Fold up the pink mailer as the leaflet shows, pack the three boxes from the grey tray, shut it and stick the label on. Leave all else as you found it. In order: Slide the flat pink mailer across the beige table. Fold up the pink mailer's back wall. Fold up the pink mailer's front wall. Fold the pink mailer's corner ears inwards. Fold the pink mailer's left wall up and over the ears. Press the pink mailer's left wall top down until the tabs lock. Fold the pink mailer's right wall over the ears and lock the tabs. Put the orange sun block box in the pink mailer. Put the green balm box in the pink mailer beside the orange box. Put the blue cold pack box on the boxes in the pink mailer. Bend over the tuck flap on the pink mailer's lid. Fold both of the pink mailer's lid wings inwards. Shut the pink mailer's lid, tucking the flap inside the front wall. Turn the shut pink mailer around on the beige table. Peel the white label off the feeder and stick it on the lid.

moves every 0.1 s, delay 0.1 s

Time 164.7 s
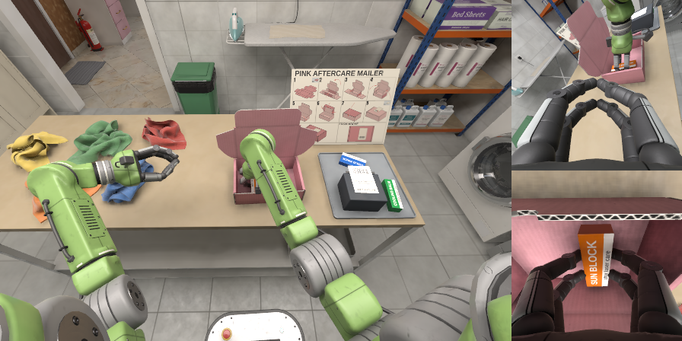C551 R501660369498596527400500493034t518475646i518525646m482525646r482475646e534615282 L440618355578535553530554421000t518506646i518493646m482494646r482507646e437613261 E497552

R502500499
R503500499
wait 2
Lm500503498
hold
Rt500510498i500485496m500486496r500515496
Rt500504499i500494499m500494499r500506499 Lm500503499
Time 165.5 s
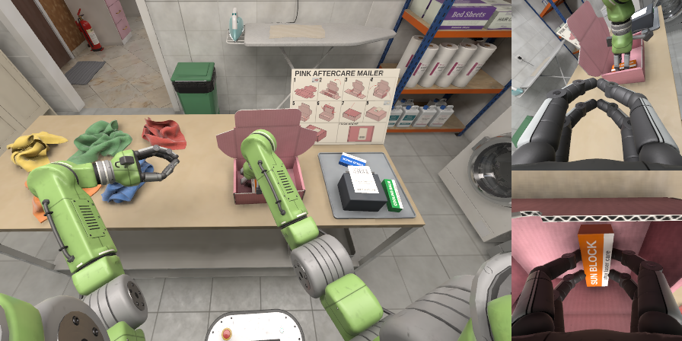C551 R502661369498596527400500493034t518475646i518525646m482525646r482475646e534615282 L440618355578535553530554421000t518506646i518493646m482494646r482507646e437613261 E497552

Rt500499500i500501500m500501500r500499500
Ri500501500m500501500
Rt500499500i500502500m500502500r500499500
Rt500498500i500502500m500502500r500498500
Rt500495500i500505500m500505500r500495500
Rt500495500i500505500m500505500r500495500
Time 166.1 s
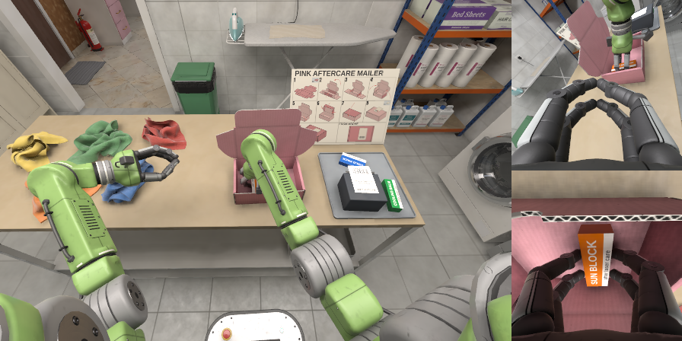C551 R502661369498596527400500493041t518472647i518528647m482528646r482472647e534615282 L440618355578535553530554421000t518506646i518493646m482494646r482507646e437613261 E497552

Rr500496500
hold
Ri500501500m500501500
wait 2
R501480500e499488502 Le500495500
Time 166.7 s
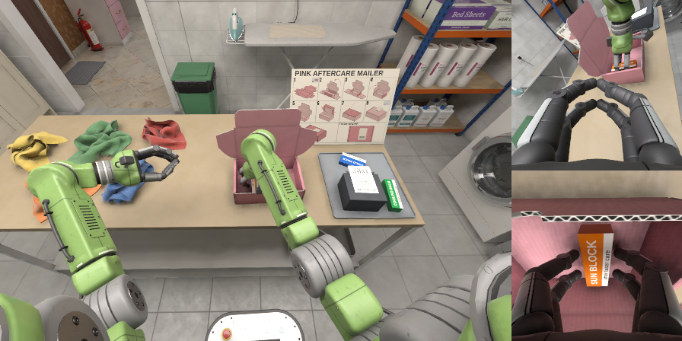C551 R502661369498596527400500493050t518467647i518533647m482533646r482467646e534615282 L440618355578535553530554421000t518506646i518493646m482494646r482507646e437613261 E497552

R502461500
R503452499
R509457497499500500500
R526466496498501502500
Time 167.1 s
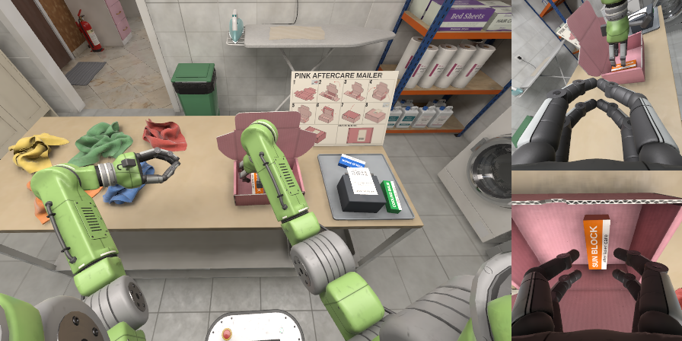C551 R502650369498596528400500493050t518467647i518533647m482533646r482467646e534611283 L440620355578535553530554421000t518506646i518493646m482494646r482507646e437614261 E497552

R544481494497502503500
R554492493496502503500
R558497493496502503500
R558500492496502503500e521502495
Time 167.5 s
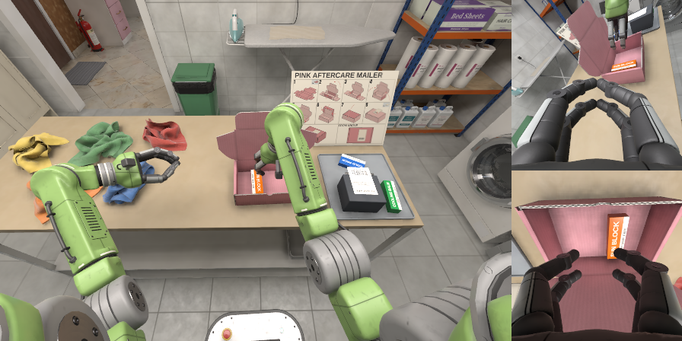C551 R520640366495597524400496495050t518467647i518533647m482533646r482467646e543607281 L440620355578535553530554421000t518506646i518493646m482494646r482507646e437614261 E497552

R558500492496502503500e520505498 Le500500501
R557500492496502503500e519501500
R558500492496503503500e519498501
R557500492496503503500
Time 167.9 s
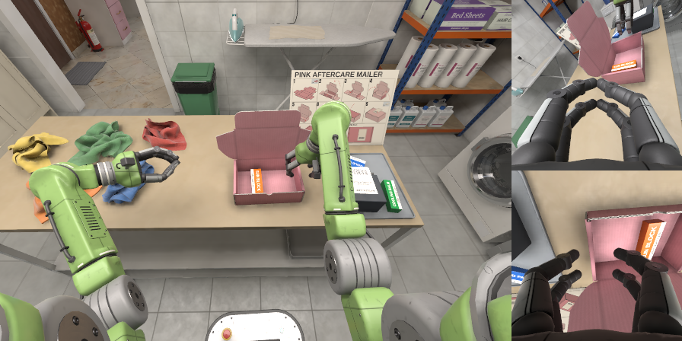C551 R545640363490598519400490498050t518467647i518533647m482533646r482467646e551607280 L440620355578535553530554421000t518506646i518493646m482494646r482507646e437614261 E497552

R557500492496502503500
R557499492496502502500 Lm500504499
R557499492496502502500
R556499492496502503500
